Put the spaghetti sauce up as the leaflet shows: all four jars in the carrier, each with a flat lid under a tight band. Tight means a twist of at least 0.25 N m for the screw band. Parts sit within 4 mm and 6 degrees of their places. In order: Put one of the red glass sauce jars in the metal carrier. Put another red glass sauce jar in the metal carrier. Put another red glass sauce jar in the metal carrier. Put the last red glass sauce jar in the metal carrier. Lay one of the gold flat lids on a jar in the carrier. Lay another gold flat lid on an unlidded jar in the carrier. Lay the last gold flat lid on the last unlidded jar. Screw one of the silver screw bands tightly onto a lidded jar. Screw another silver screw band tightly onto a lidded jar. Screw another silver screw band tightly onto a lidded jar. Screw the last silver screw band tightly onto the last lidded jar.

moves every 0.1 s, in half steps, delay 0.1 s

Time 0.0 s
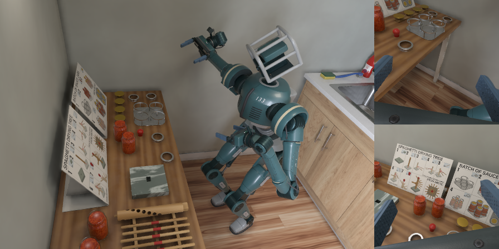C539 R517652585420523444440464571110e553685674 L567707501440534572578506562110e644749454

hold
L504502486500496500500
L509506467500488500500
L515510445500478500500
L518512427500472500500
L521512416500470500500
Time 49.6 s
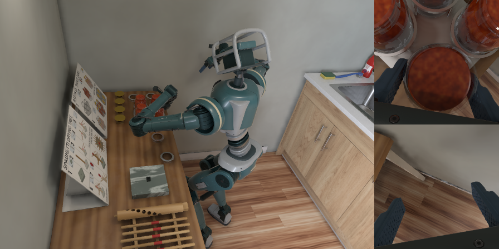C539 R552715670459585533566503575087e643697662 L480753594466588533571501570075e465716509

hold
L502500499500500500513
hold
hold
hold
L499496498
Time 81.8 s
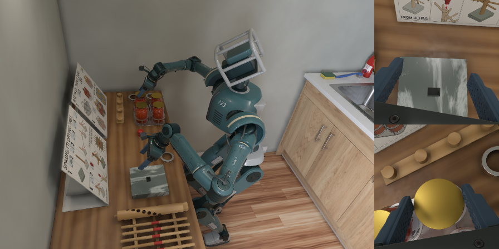C539 R450736611445583502505501600064e533703662 L472727462444583497495500600085e551702411

R501514502
hold
hold
R500502500500500500514
hold
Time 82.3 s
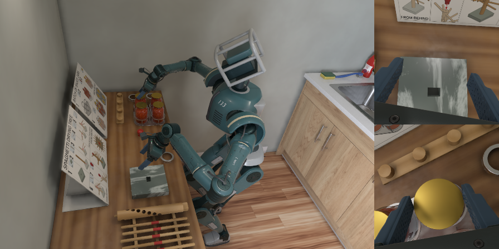C539 R451738611444583502505500600065e534704662 L472727462444583497495500600085e551702411

hold
hold
R500494500502498499500
R502474508506492494500
R507454519512484489500
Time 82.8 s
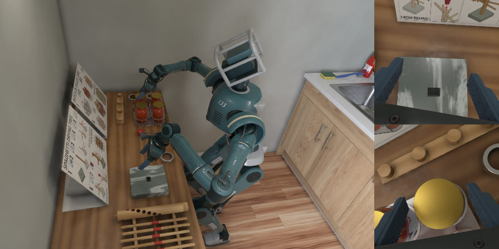C539 R451738611445584503504499600078e533703662 L472727462444583497495500600085e551702411

R512462537518476483500
R517484553520470479504
R520502562521466476500
R523512568520462475503
R525524576517460474500
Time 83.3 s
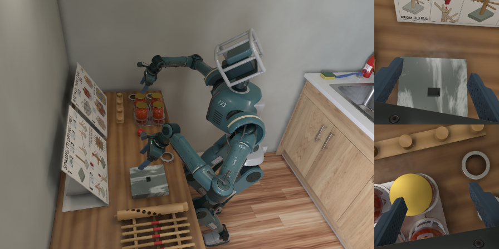C539 R454732622458590505480485597082e535699664 L472727462444583497495500600085e551702411

R526532582516460475500
R525538580511458475500
R524542574508458474505
R524546565507456475500
R521550557504456475500
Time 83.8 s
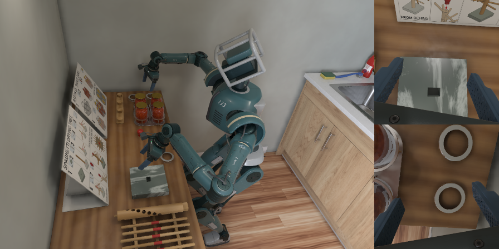C539 R461742645480598505438484576090e543695667 L472727462444583497495500600085e551702411

R519564549500456477500
R516574539499458478500
R512570525496462481500
R508556509497472488500
R504532502499484494500
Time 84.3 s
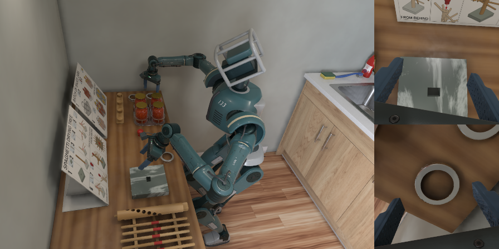C539 R465759655498600499412499547090e540700665 L472727462444583497495500600085e551702411

hold
hold
hold
hold
R498518501
R497536502
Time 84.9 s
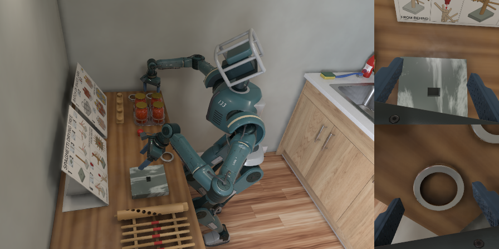C539 R465762656500600499410500543090e539701665 L472727462444583497495500600085e551702411

R497540499
R500532500
R500516500
hold
R500500500
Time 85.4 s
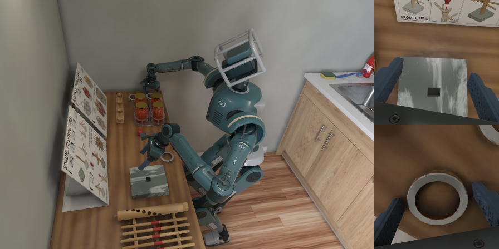C539 R465770656500600499410500543090e538703664 L472727462444583497495500600085e551702411

R500500500500500500470
R500502500
hold
hold
hold
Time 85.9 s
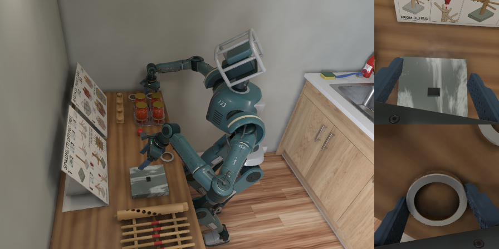C539 R465770656500600499410500543072e538703664 L472727462444583497495500600085e551702411

hold
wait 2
R500466500500484500500
R499430498500462500500
R498400489500436500500
R497390474500412500500
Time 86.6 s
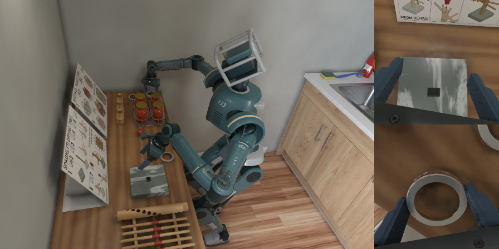C539 R465760655500600499403500524071e539700665 L472727462444583497495500600085e551702411

R493394451500396500500
R489410425499390498500
R487432401499392498500
R485454386499400498500e445508472
R485474382499408498500e438510464
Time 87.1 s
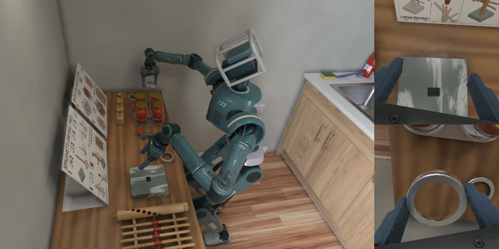C539 R463736637500600500425499434071e530700661 L472727462444583497495500600085e551702411

R484482376500410500500e435506459
R485486377500410500500e436492456
R484486380498408501500e436476454
R484490384497402499500e443472454
R487498397499402498500e446474450
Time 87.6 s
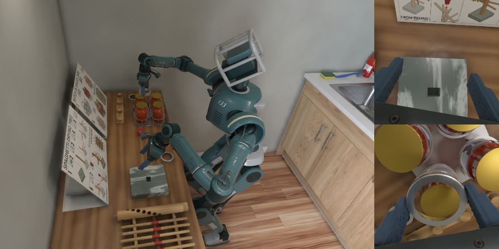C539 R459732607500600500494500400071e515699651 L472727462444583497495500600085e551702411

R490510418500426500500
R495520443500456500500
R497516471498482501500
R498506492498496501500
hold
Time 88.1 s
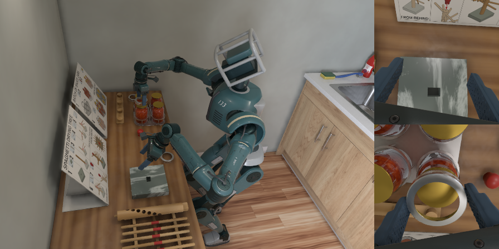C539 R457734587500600499549500413071e506697642 L472727462444583497495500600085e551702411

R500500500500500500500
R500502500500498500500
R503508501500490500500
R504516500499482498500
R504520500499484498500
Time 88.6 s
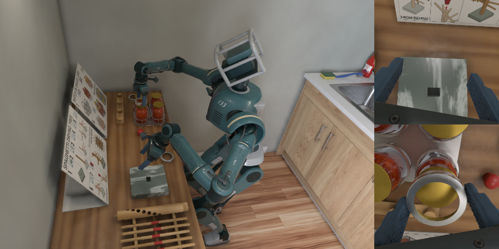C539 R458735587500600499553499415071e506697642 L472727462444583497495500600085e551702411

R503520501500490500500
R500516500
R500516500
R500516500
R500516500
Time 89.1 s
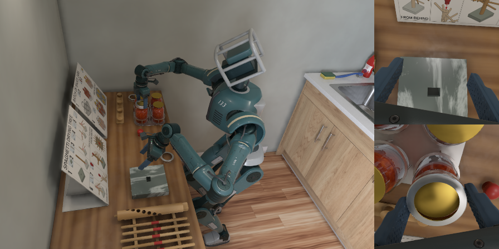C539 R458740587500600499559499419071e507699643 L472727462444583497495500600085e551702411

R500514500
hold
hold
R500514500499546498500
R500514500499592498500
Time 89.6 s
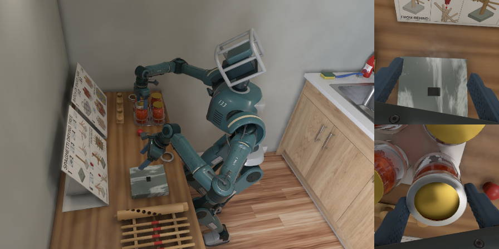C539 R458740587500600499548499412071e507699643 L472727462444583497495500600085e551702411

R498514501502608499500
R499512503502608499500
R499512503500612500500
R499512503500612500500
R499512503500610500500
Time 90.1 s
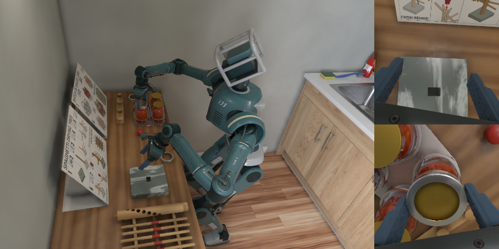C539 R458741587500600499450499413071e507701642 L472727462444583497495500600085e551702411

R499512503500610500500
R499510503502612499500
R501510502502612499500e501498502
R501510502500610500500e501498502
R501510502500610500500
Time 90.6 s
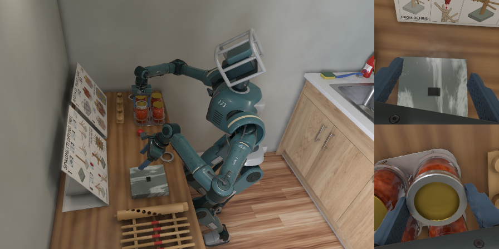C539 R458741587500600499400500497071e507701642 L472727462444583497495500600085e551702411

R501510502502612499500
R501508502502610499500
R501508502503612501500
R503508501503610501500
R503508501502610499500
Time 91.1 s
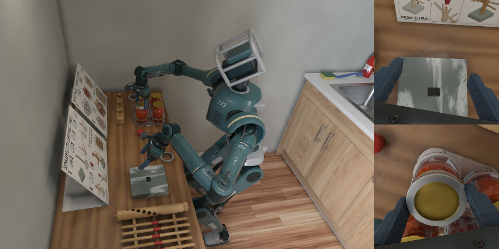C539 R458741587500600499438501579071e507702642 L472727462444583497495500600085e551702411

R501508502502610499500
R500506500503610501500
R500506500503610501500
R500506500502610499500
R500506500502610499500
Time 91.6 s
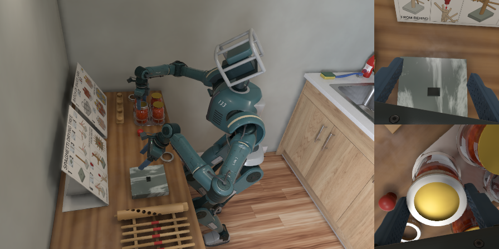C539 R458741587500600499544501590071e507704641 L472727462444583497495500600085e551702411

R500506500502612499500
R500504500502612499500
R500504500502610499500
R500504500502610499500
R500504500502610499500e500500500
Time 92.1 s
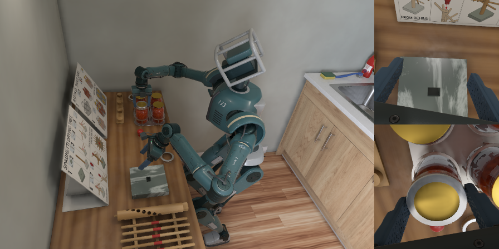C539 R458742587500600499600500507071e507706641 L472727462444583497495500600085e551702411

R500504500502602499500
R500502500500564500500
R500502500500522500500
hold
hold
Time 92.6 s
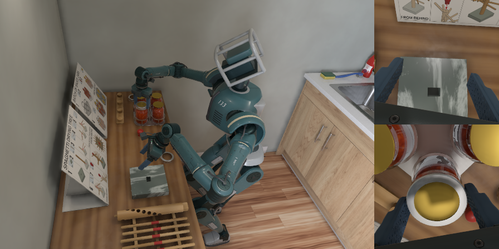C539 R458742587500600499592500460071e507706641 L472727462444583497495500600085e551702411

R500502500499500498510
R500502500499500498509
hold
hold
R500490500
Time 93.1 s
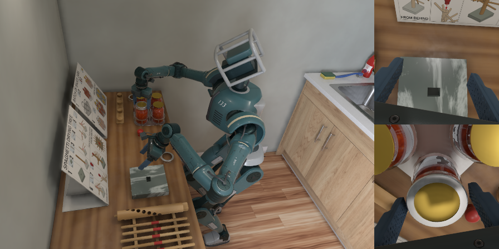C539 R458742587500600499592499460080e507706641 L472727462444583497495500600085e551702411

R500472500
R500468500500476500500e494468501
R500484500500434500500
R498496501500404500477
R500500500500394500500
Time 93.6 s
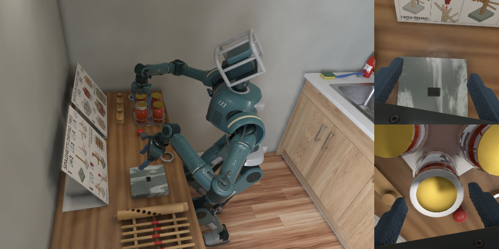C539 R458737587500600499600500502074e506701641 L472727462444583497495500600085e551702411

R500500500500392500500
R501500502500390500500
R500500500500392500500
R500500500500392500500
R500502500499392498500
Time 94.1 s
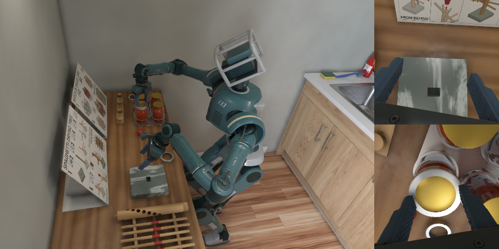C539 R458737587500600499559500581057e506701641 L472727462444583497495500600085e551702411

R500502500499392498500
R500500500500392500500
R500500500500392500500
R498500501499394498500
R498500501499392498500
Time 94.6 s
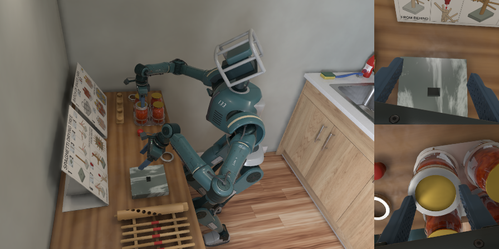C539 R458737587500600500462500593057e506700641 L472727462444583497495500600085e551702411

R500506500498414501500
R502520499498460501500
R500522500500510500500
R500518500502558499500
R500518500502586499500e500500500
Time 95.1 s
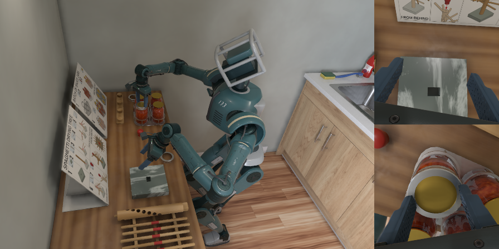C539 R458738587500600499437501577057e507701642 L472727462444583497495500600085e551702411

R500518500502594499500
R500516500502596499500
R498516501502596499500
R498516501502594499500
R498516501502594499500
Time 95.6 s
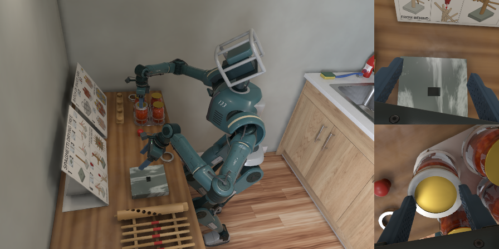C539 R458739587500600499518501598057e507701642 L472727462444583497495500600085e551702411

R499516503503596501500
R499516503503596501500
R499514503502596499500
R498514504502594499500
R498518504502582499500
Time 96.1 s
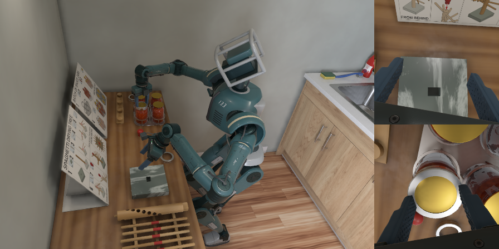C539 R458739587500600499587501550057e507702641 L472727462444583497495500600085e551702411

R499524503502562499500
R500532504502546499500
R500538504501540497500
R500540504501546497500
R500540504502556499500
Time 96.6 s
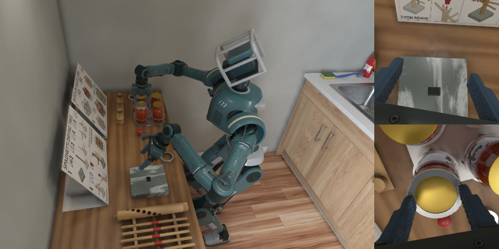C539 R458739587500600498599501510057e507703641 L472727462444583497495500600085e551702411

R500540504502564499500
R501540502502568499500
R501540502502554499500
R501540502501528497500
hold
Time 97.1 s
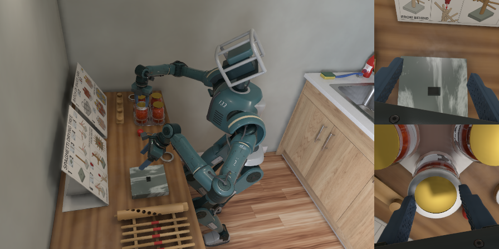C539 R458739587500600498592500461057e507704641 L472727462444583497495500600085e551702411

hold
R501514502
R502490499502498499500
R511482487502474499500e495474499
R521482472500444500504e496470500
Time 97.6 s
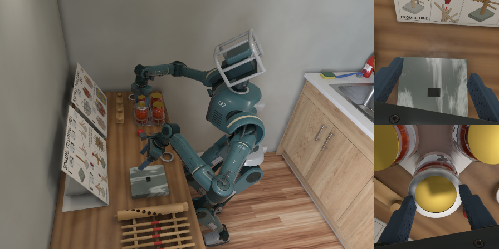C539 R458738587500600499593499464057e506704641 L471727462445583497495500600085e551702411

R521496469500424500500e497484499
R521510472499410498504
R520518470499400498500
R523522468500398500504
R525524467500396500500
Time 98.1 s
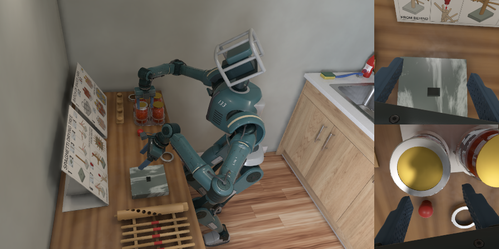C539 R464739578500600499591500542069e505700640 L472727462444583497495500600085e551702411

R527528463499396498505
R530532460499394498500
R531534457500394500504
R532536456500394500500
R532536456499396498504
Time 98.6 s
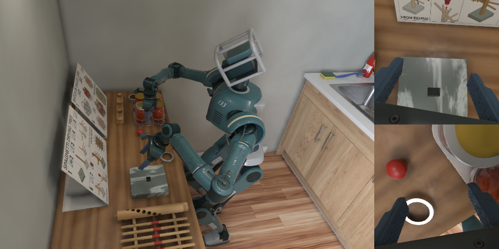C539 R473748567500600500504500600078e502705635 L472727462444583497495500600085e551702411

R532536456499396498500
R532536456500396500505
R533538453500394500500
R531536454499396498503
R528530461499410498500e488504475
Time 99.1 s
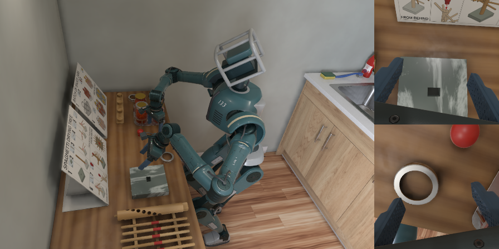C539 R482758554501600500419501559090e499709627 L472727462444583497495500600085e551702411

R523524468498424501500
R513514483498458501500
R504506495500486500500
hold
hold
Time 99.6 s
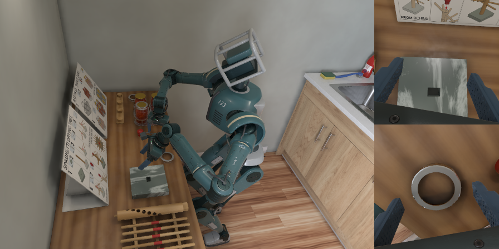C539 R486761550500600499404500526090e498709624 L472727462444583497495500600085e551702411

R502520499499502498500
R504538500
R504542500
R502534499
R500520500
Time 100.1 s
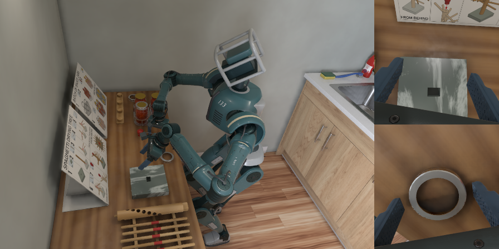C539 R486769550501600499404501527090e499713624 L472727462444583497495500600085e551702411

hold
hold
R500500500500500500470
hold
hold
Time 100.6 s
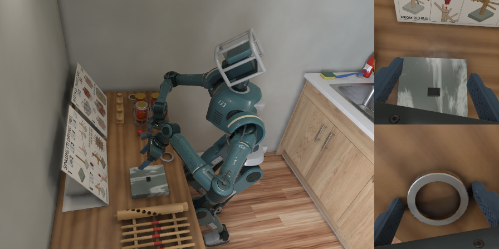C539 R486770550501600499404501527085e499713624 L472727462444583497495500600085e551702411

hold
hold
hold
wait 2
R500472500500482500500
R500442500500462500500
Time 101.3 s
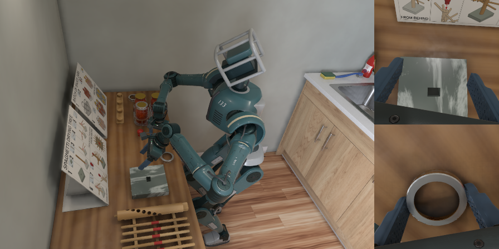C539 R486770550501600499403501526071e498712624 L472727462444583497495500600085e551702411

R499418503500436500500
R499408510499412498500
R498412520499400498500
R496422530500398500500
R495432544500400500500
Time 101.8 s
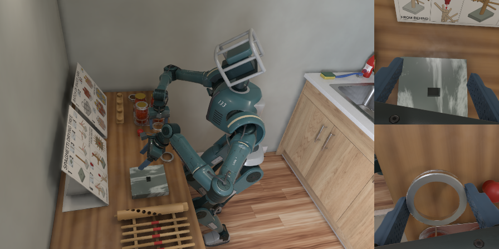C539 R486747553501600498411500454071e498700628 L472727462444583497495500600085e551702411

R496438558501400497500
R495450575501400497500
R494466586500398500500
R493478592500398500500
R492486590500400500500
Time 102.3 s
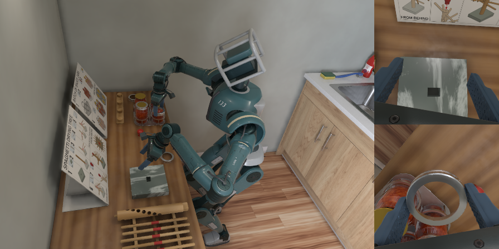C539 R484734570501600498476499403071e505695641 L472727462444583497495500600085e551702411

R494492577499406498500
R496500565500412500500
R496510553500430500500
R496518541502454499500
R498514524502476499500
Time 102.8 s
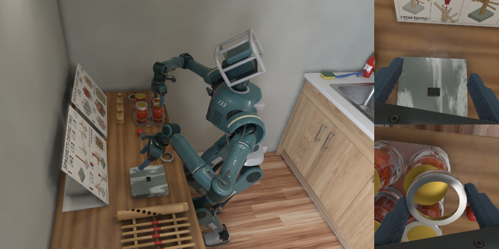C539 R482734591501600498558498419071e520695655 L472727462444583497495500600085e551702411

hold
hold
R499500498
R499502498498498501500
R499510498499488503500
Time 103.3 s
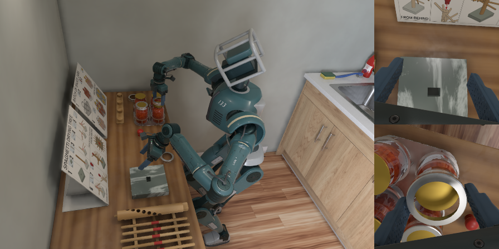C539 R482735592501600499564498423071e520695655 L472727462444583497495500600085e551702411

R501516497501478502500
R501520497501484502500
R499522498
R500522500
R500520500
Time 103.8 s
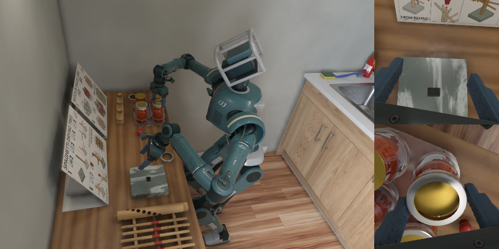C539 R482740592500600499572500430071e521697656 L472727462444583497495500600085e551702411

hold
R501514502
hold
hold
R501514502501546497500e501496502
R500514500501592497500
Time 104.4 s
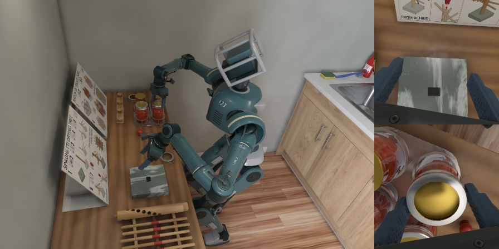C539 R482740592499600499569500428071e521696656 L472727462444583497495500600085e551702411

R501514502502608499500
R501514502500610500500
R501514502499610498500
R499514503499612498500
R501512502499612498500
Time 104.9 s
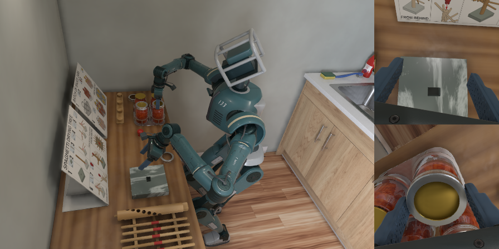C539 R482740592499600499476499403071e521697656 L472727462444583497495500600085e551702411

R501512502500610500500e500496500
R501512502500610500500
R499512503499612498500
R499512503499612498500
R501510502500612500500
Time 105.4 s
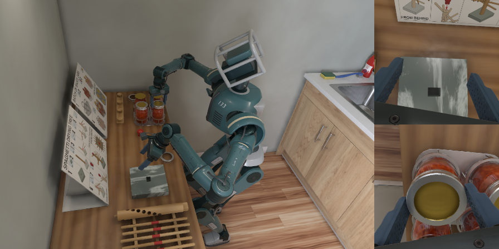C539 R482741592500600499405500470071e521696656 L472727462444583497495500600085e551702411

R501510502500612500500
R501510502500610500500
R501510502500612500500
R501510502502610499500e500496500
R501508502502610499500
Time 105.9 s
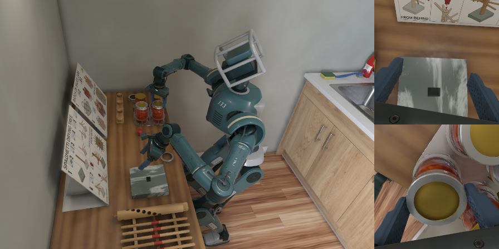C539 R482741592500600499419501558071e521697656 L472727462444583497495500600085e551702411

R501508502500610500500
R501508502500612500500
R501508502502612499500
R503508501502612499500
R503506501500612500500
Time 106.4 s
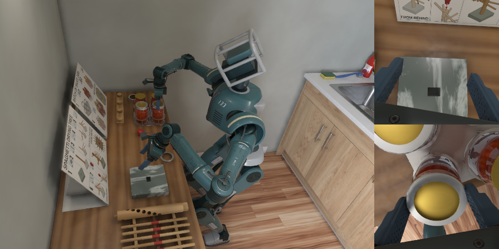C539 R482741592500600499518501598071e521697656 L472727462444583497495500600085e551702411

R503506501500610500500e500494500
R501506502500612500500
R500506500499610498500
R500504500499610498500
R500504500500610500500
